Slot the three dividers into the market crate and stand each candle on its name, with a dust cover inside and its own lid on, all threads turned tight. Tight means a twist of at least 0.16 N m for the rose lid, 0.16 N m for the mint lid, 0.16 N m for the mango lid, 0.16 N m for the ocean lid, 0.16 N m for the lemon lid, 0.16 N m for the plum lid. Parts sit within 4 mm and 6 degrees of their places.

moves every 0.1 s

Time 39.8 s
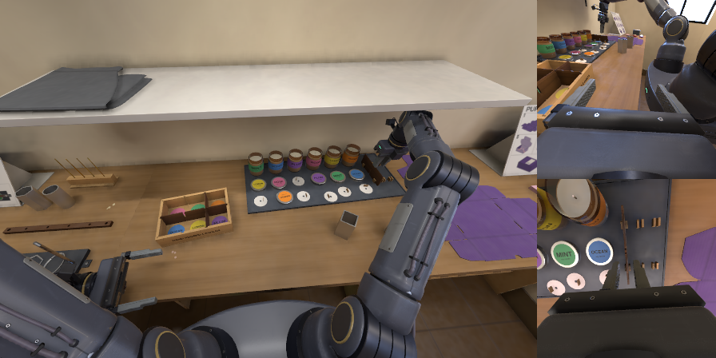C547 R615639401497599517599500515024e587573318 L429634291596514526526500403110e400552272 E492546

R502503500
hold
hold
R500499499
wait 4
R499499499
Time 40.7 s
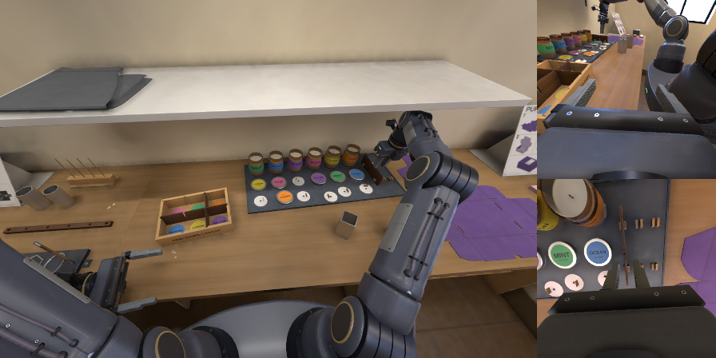C547 R615640401498598517599500515024e587573319 L429634291596514525526500403110e400552272 E492546

hold
R499499499
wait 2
R499504500500501500500
R498510500
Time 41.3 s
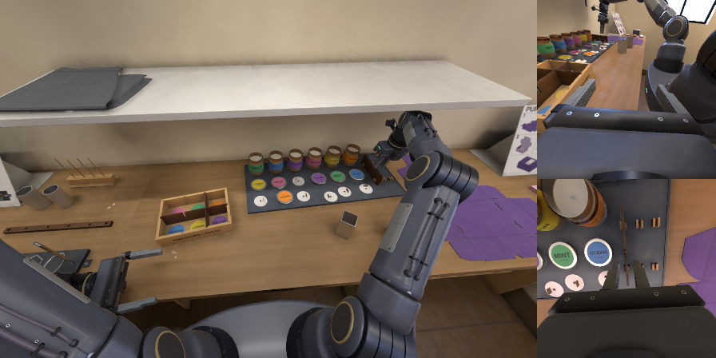C547 R614640401498598517599500515024e587573319 L429634291596514525526500403110e400552273 E492546

R498518499
R499522499
R500519499
R500510499
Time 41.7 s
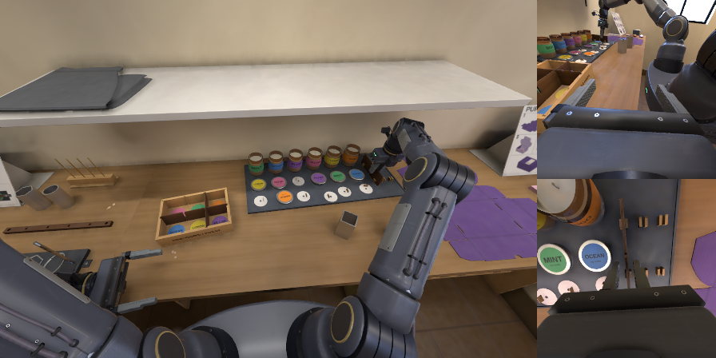C547 R614649401498599517599500514024e587575320 L429634291596514525526500403110e400552272 E492546

hold
hold
R500499499500500500476
hold
hold
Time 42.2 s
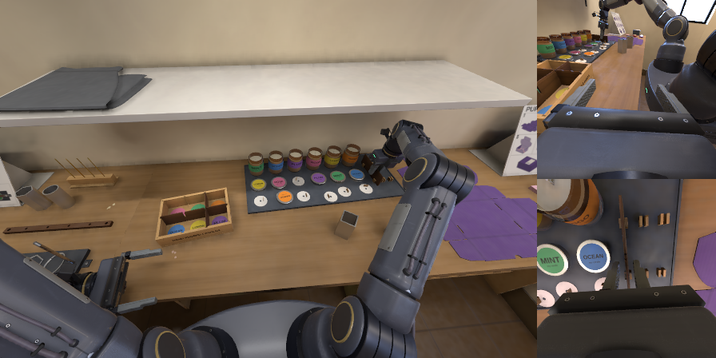C547 R614650401498599517599500514023e587575320 L429634291596514525526500403110e400552272 E492546

hold
hold
hold
R500497499
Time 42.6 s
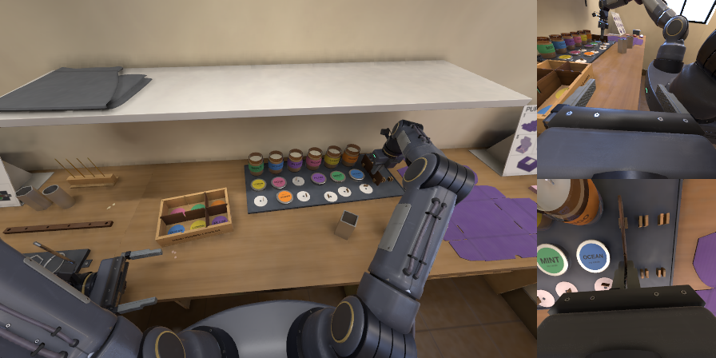C547 R614650401498599517599500514003e587575320 L429634291596514525526500403110e400552272 E492546

R500491499
R500484499
R500480499
R500481499
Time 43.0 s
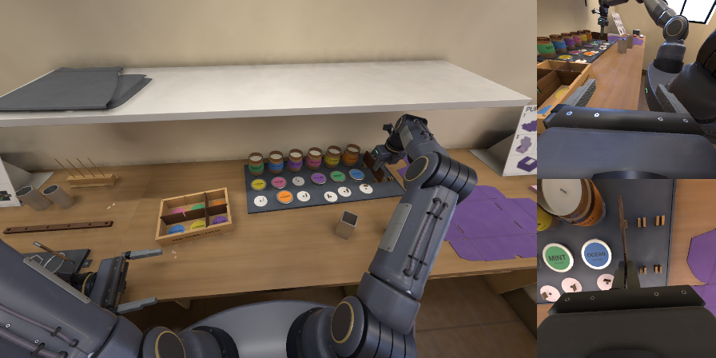C547 R614644401498599517599500514003e587574319 L429634291596514525526500403110e400552272 E492546

R499487499
hold
hold
hold
hold
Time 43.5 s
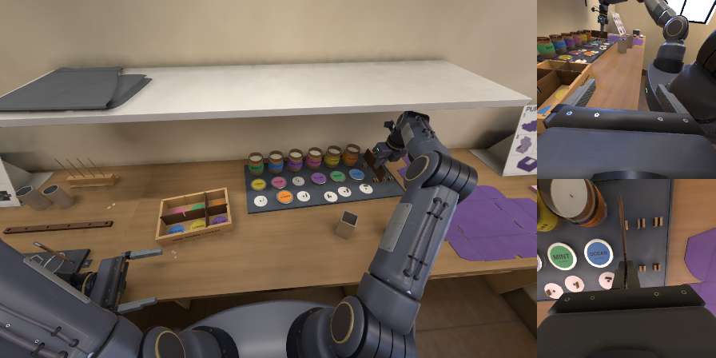C547 R614642401498599517599500514003e587573319 L429634291596514525526500403110e400552272 E492546

R500495486
R498491472
R487487462e501462464
R472488461500499501500
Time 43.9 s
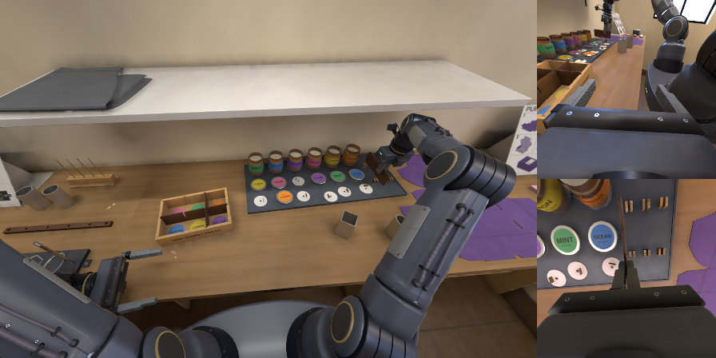C547 R610638390498598517599500514003e587563310 L429633291596514525526500403110e400552273 E492546

R459491465
R451495472500499500500
R447499480
R445500485499499500500
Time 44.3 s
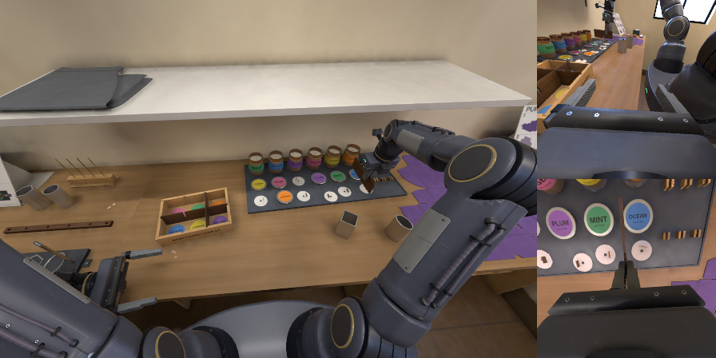C547 R590637379498598518599500515003e582550298 L429633291596514525526500403110e400552273 E492546

R443500488
R444499491500499501500
R443499492500499501500
R444498491500498500500
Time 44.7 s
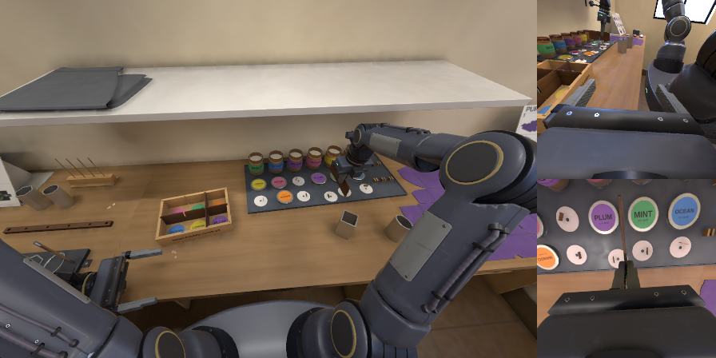C547 R566637376497598517599500517003e575546295 L430634291596514525526500403110e400552273 E492546

R444498490
R444497490
R444497489500499501500
R445496488
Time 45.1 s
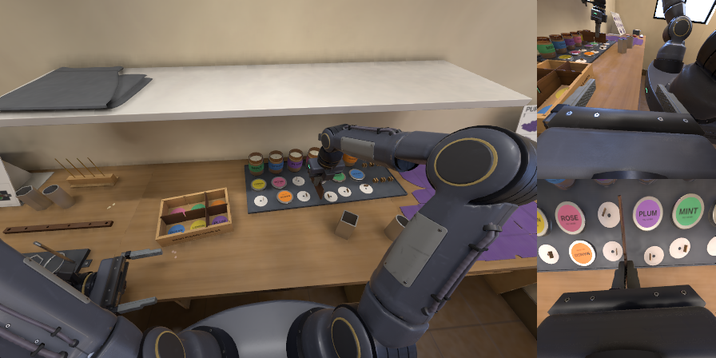C547 R542636371497598517598500519003e569543295 L430634291596514525526500403110e400552273 E492546

R445495487500499500500
R445495487500499500500
R444495486
R446495486500499501500
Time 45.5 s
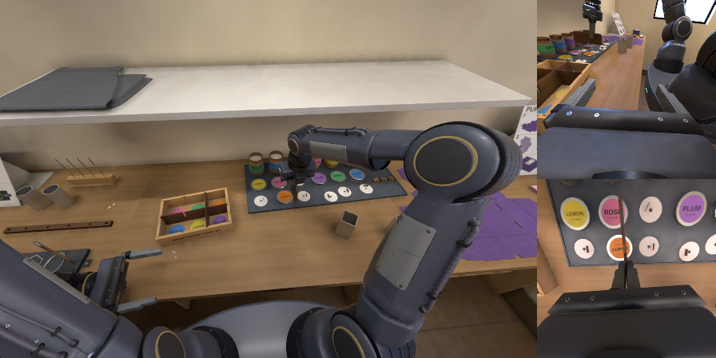C547 R518634366497598517598500520003e561542297 L430634291596514525526500403110e400552273 E492546

R448494486
R448494486500499500500
R447494485500499500500
R446494485
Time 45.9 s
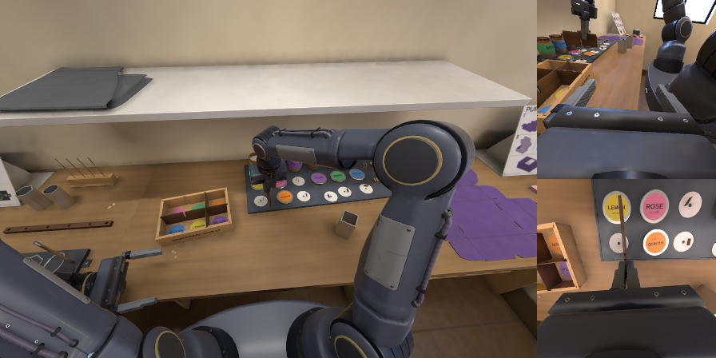C547 R495632360497598517598500521003e551542299 L430634291596514525526500403110e401552273 E492546

R448493485500499501500
R447492485500498501500
R446492484
R446492485500499500500
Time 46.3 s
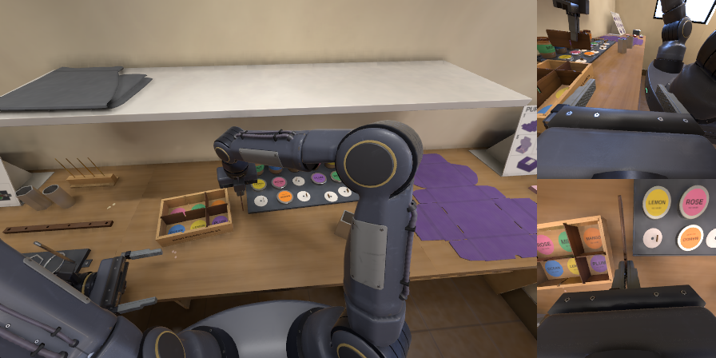C547 R473629353496598517597500522003e538544301 L430634291596514526526500403110e401552273 E492546

R446493485
R447496485500499500500
R447499484
R445500483500499501500e460517503
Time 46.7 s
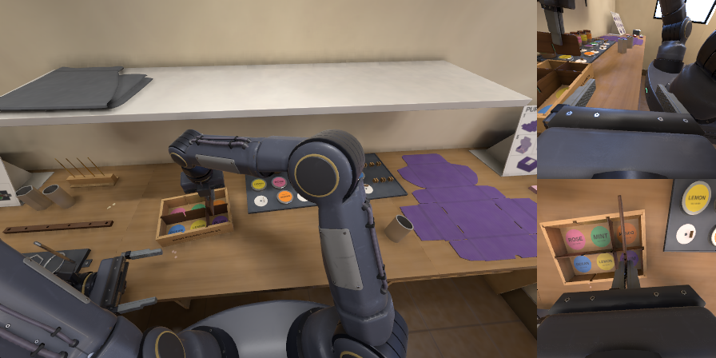C547 R449627347496599517597500523003e521549302 L430634291596514526526500403110e401552273 E492546

R446503483501499501500e460520502
R451505485501499501500
R459507487
R467507489
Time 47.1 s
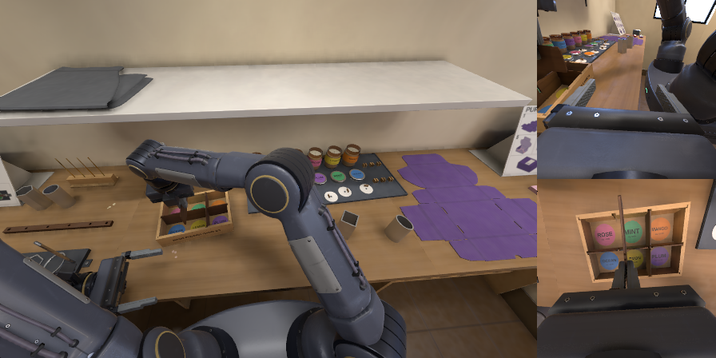C547 R430630341496598517597500525003e505557302 L430634291596514526526500403110e401552273 E492546

R482507494500499500500
R494506498
hold
hold
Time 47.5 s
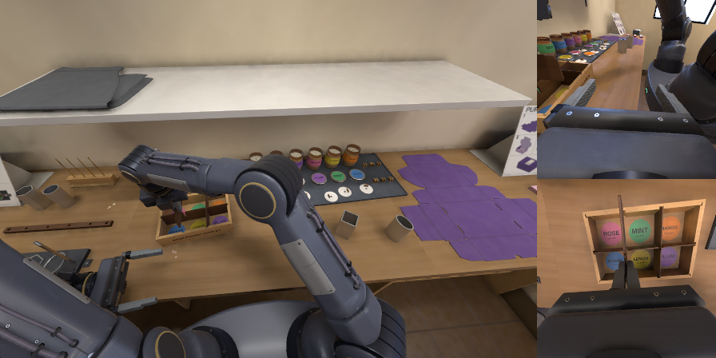C547 R426632340496598517597500525003e501561301 L430634291596514525526500403110e401552273 E492546

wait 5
R502500499
hold
R502499499
hold
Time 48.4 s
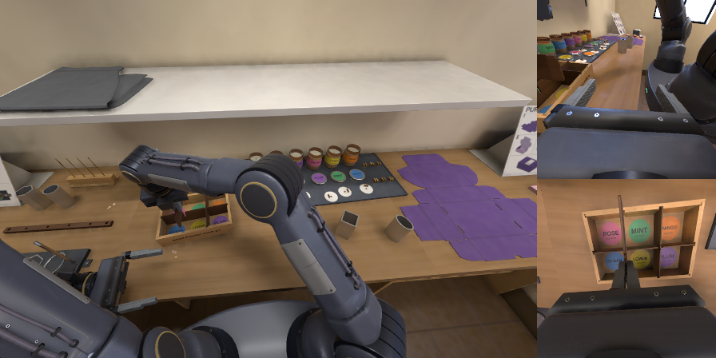C547 R427632340496598517597500525003e501560301 L430634291596514525526500403110e401552273 E492546

hold
R502504499
R502509499
R502514499
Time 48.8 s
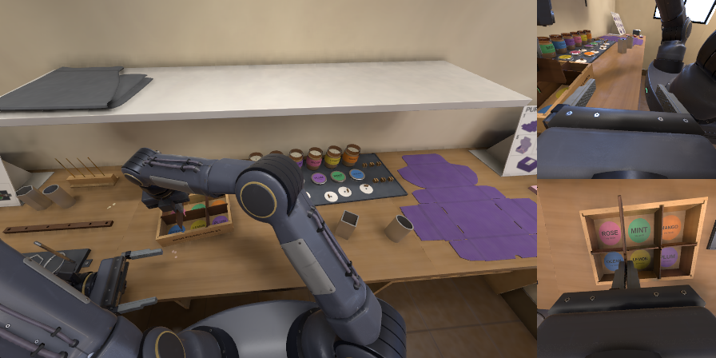C547 R427635340496598517597500525003e501561302 L430634291596514525526500403110e401552273 E492546

R501518499
R501521499
R501522499
R501522499
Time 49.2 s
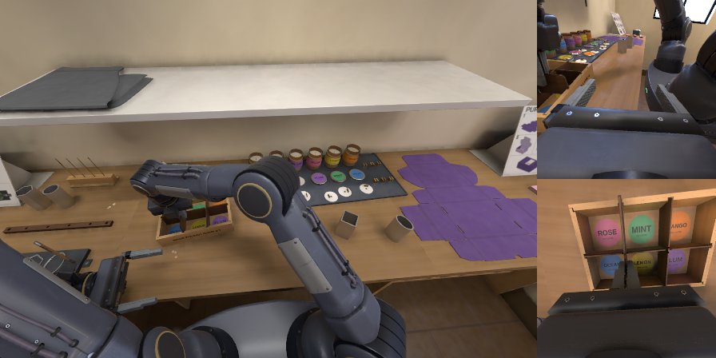C547 R427644340496598517597500525003e500563303 L430634291596514525526500403110e401552273 E492546

R501521499
R501515499
R501510499
hold
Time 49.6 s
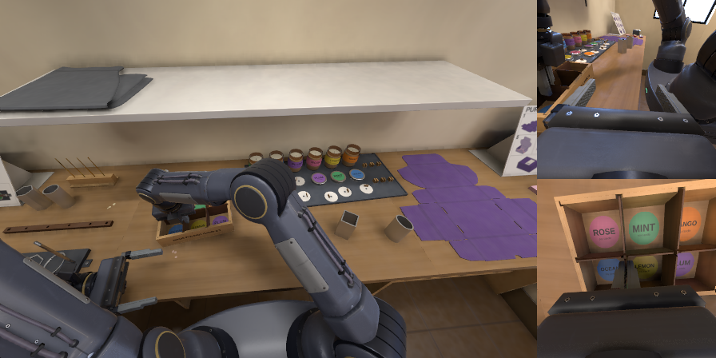C547 R427650340496598517597500525003e498565304 L430634291596514525526500403110e401552273 E492546

hold
R501500499500500500513 L508499502
L516499505
R501495499 L524498507
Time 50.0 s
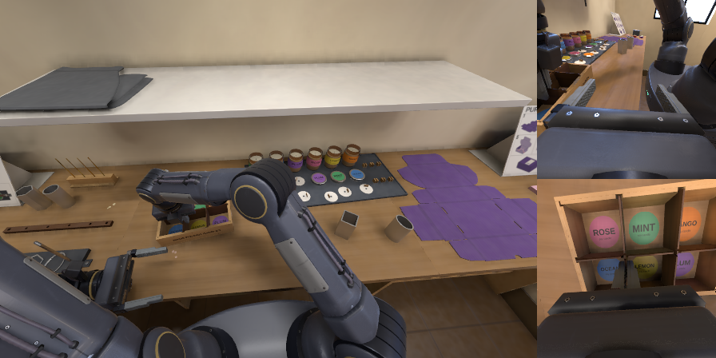C547 R427650340496598517597500525003e498565304 L434634293596514525526500403110e402551273 E492546

R501490499 L528498509
R501482500 L533499511500499500500
R502478501 L536499513
R506474512500497501500 L539499514
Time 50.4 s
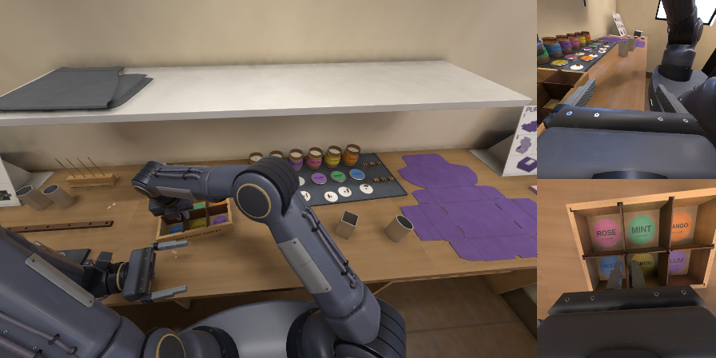C547 R427643341495598517597500526016e500563303 L448633298596513526526500404110e406549273 E492546

R513475524500493502540 L541498515500499501500
R520482538500487502540 L543499516
R523491546501483503540 L543499517
R524497550501481504534 L542500517
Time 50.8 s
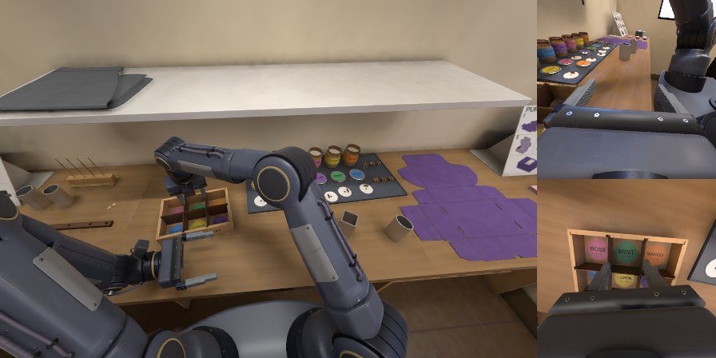C547 R435637358488598516589503545066e508562310 L465633305595514527527500404110e410548276 E492546

R525499550501481504500 L542500517500499500500
R525500549502481504500 L541500517e516502520
R525500548503481504500 L540501517e518503520
R528498550503481504500 L539501515501499500500e518503519
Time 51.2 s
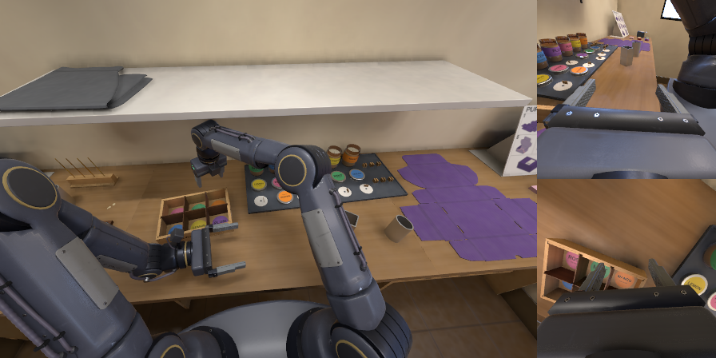C547 R445637379479597514573507568078e517568321 L482633313595514527527499404110e416548283 E492546

R529495547503481504500 L536500513e516503517
R532491545504481504500 L534500510
R535488542505481504500 L532500507500499500500
R538485537505481504500 L526500503
